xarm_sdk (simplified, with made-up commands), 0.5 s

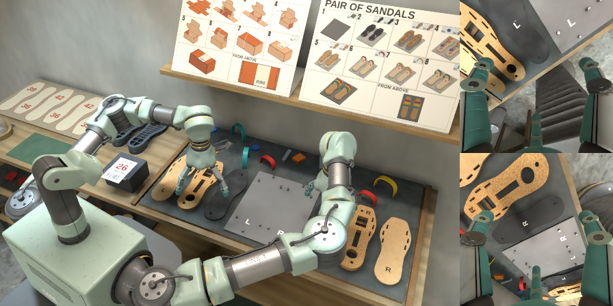R 575 -378 149, 0 -1 -100, -62 79 -1, 142, tips 0 -82 147, 71 41 147, -71 41 147. L 452 -19 170, 0 0 -100, 0 -100 0, 142, tips 0 82 147, 71 -41 147, -71 -41 147. Base. Camera -251 -614 1076, 62 43 -65, 56 -83 -2
right.set_servo_cartesian([575.1, -377.6, 149.3, -179.7, -0.4, -141.7])
right.set_gripper_position(850)
right.move_thumb(0.0, -81.8, 146.7)
right.move_index(70.7, 40.8, 146.7)
right.move_middle(-70.7, 40.8, 146.7)
left.set_servo_cartesian([451.8, -19.3, 169.6, -179.9, 0.1, 0.1])
left.set_gripper_position(850)
left.move_thumb(0.0, 82.0, 146.6)
left.move_index(71.1, -41.1, 146.5)
left.move_middle(-71.1, -41.0, 146.5)
base.move(0.0, 0.0, 0.0)

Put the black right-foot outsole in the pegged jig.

right.set_servo_cartesian([575.5, -377.8, 92.9, -179.7, -0.3, -141.8])
left.set_servo_cartesian([452.1, -19.1, 112.4, -180.0, 0.1, 0.1])
